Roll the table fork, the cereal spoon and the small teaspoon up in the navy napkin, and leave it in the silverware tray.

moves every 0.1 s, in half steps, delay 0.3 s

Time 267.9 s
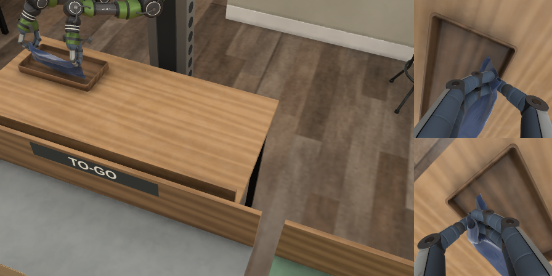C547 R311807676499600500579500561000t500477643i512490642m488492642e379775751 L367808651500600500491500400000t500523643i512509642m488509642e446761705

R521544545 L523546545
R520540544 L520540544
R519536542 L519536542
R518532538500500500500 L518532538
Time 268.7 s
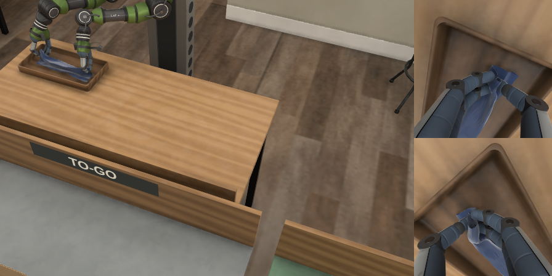C547 R317825688500600500579500561000t500477643i512490642m488492642e389778763 L373825664500600500492500400000t500523643i512509642m488509642e455768712

hold
hold
hold
hold
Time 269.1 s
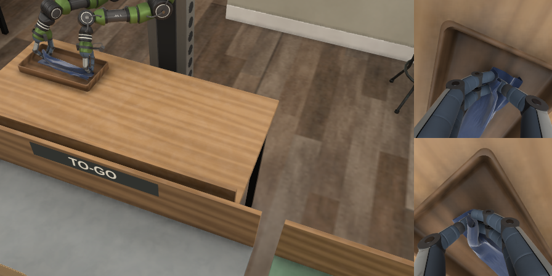C547 R318827690500600500579500561000t500477643i512490642m488492642e390778765 L374827666500600500492500400000t500523643i512509642m488509642e457769713

R503498501t500510497i500497498m500495498 Lt500489496i500504497m500504497
Rt500504499i500511502m500510502 Lt500496499i500490502m500490502
Rt500495502i500529505m500526505 Lt500505502i500471505m500475504
Rt500490503i500533504m500538504 Lt500510503i500467505m500462505
Rt500489503m500532503 Lt500511503i500473503m500467503
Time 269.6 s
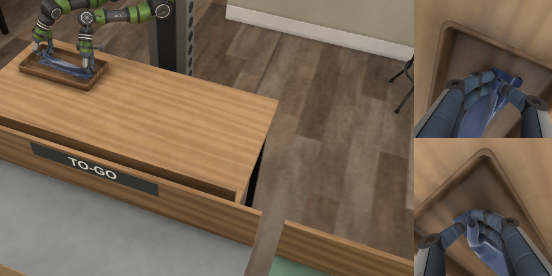C547 R318827690500600500579500561000t500478643i512491642m488492642e390778765 L374827666500600500492500400000t500523643i512509642m488508642e457769713

Ri500520501 Li500480501m500479501
Li500489500
Lm500498500
hold
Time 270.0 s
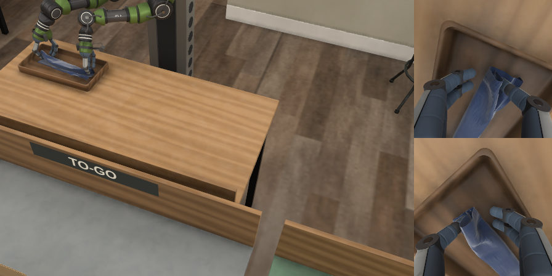C547 R318827690500600500579500561037t500470645i512522646m488526647e390778765 L374827666500600500492500400038t500531645i512477647m488474647e457769713

hold
R503496501
R503490501 L503494501
R503482501 L503486501
R503470501 L503478501
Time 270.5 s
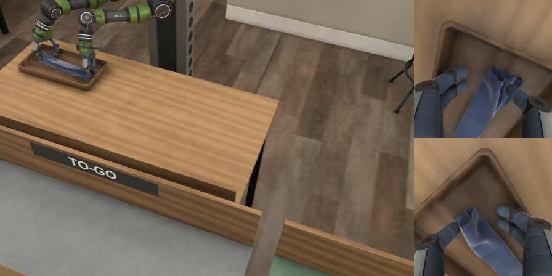C547 R318827690500600500579500561045t500468646i512531647m488531647e390778765 L374827666500600500492500400046t500532646i512469647m488469647e457769713

R501454502 L503468501
R500430500 L503454501
R497410503 L503440501
R492406512499506498500 L503426501
